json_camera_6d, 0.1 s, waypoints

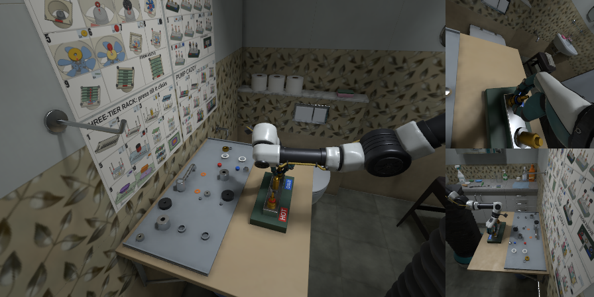R 215 87 861, 3 83 55, 85 -31 43, 19, tips 14 30 124, 24 64 125, 6 64 124, -11 43 56, -22 42 51. Base. Camera 638, -3 -84 -55
{"arm": {"position": [0.215, 0.087, 0.861], "rotation": [-0.530, -0.457, 0.714, 0.847, -0.312, 0.430], "gripper": 0.019, "thumb": [0.014, 0.030, 0.124], "index": [0.024, 0.064, 0.125], "middle": [0.006, 0.064, 0.124], "ring": [-0.011, 0.043, 0.056], "little": [-0.022, 0.042, 0.051]}, "base": [0.000, 0.000, 0.000]}

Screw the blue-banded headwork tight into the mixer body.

{"arm": {"position": [0.215, 0.087, 0.861], "rotation": [-0.536, -0.449, 0.715, 0.843, -0.320, 0.432], "gripper": 0.005, "thumb": [0.017, 0.039, 0.122], "index": [0.023, 0.059, 0.124], "middle": [0.006, 0.060, 0.123], "ring": [-0.011, 0.043, 0.055], "little": [-0.021, 0.041, 0.052]}, "base": [0.000, 0.000, -0.001]}
